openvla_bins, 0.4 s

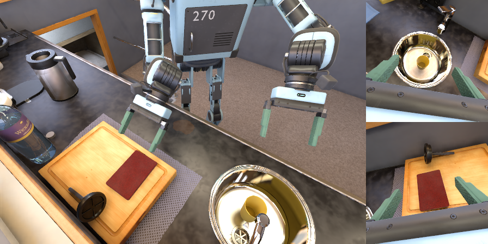R -138 50 549, -44 90 2, -84 -42 34, 110. L 272 38 475, -16 98 10, -97 -18 16, 110. Camera 1451, 0 -64 -77

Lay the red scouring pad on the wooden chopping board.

done
